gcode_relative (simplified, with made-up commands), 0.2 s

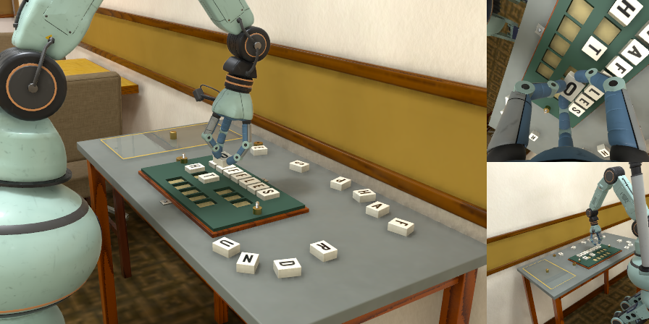R 341 -96 100, -22 10 -97, 96 -17 -24, 26, tips 0 -11 140, 25 5 145, -25 5 145. Base. Camera -434 -941 498, 66 67 -34, 71 -71 0

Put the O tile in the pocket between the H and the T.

G91 G1 X6.9 Y26.8 Z-3.1 A0.5 B-0.8 C21.4 S11.0
